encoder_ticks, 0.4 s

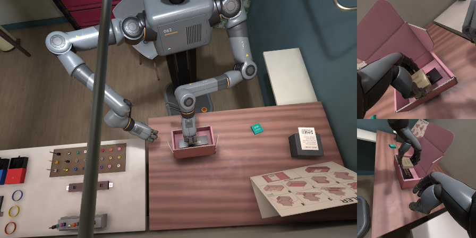R joints 62 102 -83 126 118 -29 -19, 455 -266 921, -17 20 -97, 75 66 0, 26, tips 17 25 124, 25 68 125, 6 68 125, -14 68 121. L joints 45 18 -65 105 14 -91 73, 513 -88 911, -1 1 -100, -99 11 1, 51, tips 17 -9 124, 26 -76 125, 6 -76 124, -15 -76 121. Torso joints 671. Base. Camera 782 -101 1858, -35 -1 -94, 22 97 -10
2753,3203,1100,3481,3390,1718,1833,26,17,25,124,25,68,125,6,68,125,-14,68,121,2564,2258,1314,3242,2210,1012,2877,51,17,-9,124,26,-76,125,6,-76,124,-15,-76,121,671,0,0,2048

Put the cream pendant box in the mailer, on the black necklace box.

2753,3204,1100,3482,3391,1718,1833,26,18,25,124,25,68,125,6,68,125,-14,69,121,2571,2200,1276,3094,2182,1116,2888,36,17,-15,124,26,-74,125,6,-75,124,-15,-74,121,671,0,0,2048
